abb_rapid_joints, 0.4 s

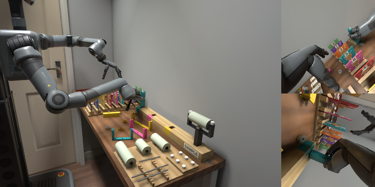R joints 18 31 -13 90 85 -42 -128, 692 -180 103, 91 17 -38, -17 99 2, 16, tips 17 31 123, 25 64 125, 6 64 125, -14 43 56. L joints 77 58 -72 106 -122 68 -116, 557 47 207, 0 0 -100, -99 12 0, 96, tips 17 13 122, 29 -106 123, 6 -107 125, -18 -107 121. Torso joints 691. Base. Camera 201 -1204 476, 41 87 -29, 91 -42 2
T_ROB_R: MoveAbsJ [17.9,31.0,-12.7,90.2,85.0,-42.1,-127.6], vmax, fine, tool0;
T_ROB_R: g_MoveTo 16.0;
T_ROB_R: Set_thumb [16.5,31.3,122.9];
T_ROB_R: Set_index [25.0,64.0,124.8];
T_ROB_R: Set_middle [5.6,63.7,124.6];
T_ROB_R: Set_ring [-13.6,43.3,56.1];
T_ROB_L: MoveAbsJ [77.5,57.5,-71.7,105.6,-121.8,67.9,-116.0], vmax, fine, tool0;
T_ROB_L: g_MoveTo 96.0;
T_ROB_L: Set_thumb [16.9,12.6,122.0];
T_ROB_L: Set_index [29.1,-106.0,123.5];
T_ROB_L: Set_middle [5.6,-106.9,124.6];
T_ROB_L: Set_ring [-18.0,-107.0,121.0];
Set_torso [691.3];
Set_base [0.0,0.0,0.0];

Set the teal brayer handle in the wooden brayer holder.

T_ROB_R: MoveAbsJ [18.1,30.9,-12.5,89.8,85.4,-42.2,-128.2], vmax, fine, tool0;
T_ROB_R: g_MoveTo 1.3;
T_ROB_R: Set_thumb [20.8,57.5,112.6];
T_ROB_R: Set_index [24.1,49.9,119.5];
T_ROB_R: Set_middle [5.6,51.8,119.7];
T_ROB_R: Set_ring [-13.4,42.8,56.4];
